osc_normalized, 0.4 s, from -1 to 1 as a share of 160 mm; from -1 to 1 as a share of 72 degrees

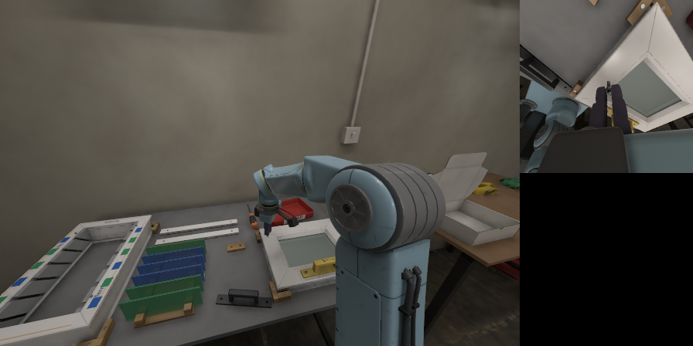R 485 37 135, 1 0 -100, 79 -61 1, 7. Camera 30 165 557, 90 -20 -40, -22 -98 0

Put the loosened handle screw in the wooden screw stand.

[0.280, 0.526, -0.012, 0.003, 0.000, -0.432, 0.99]
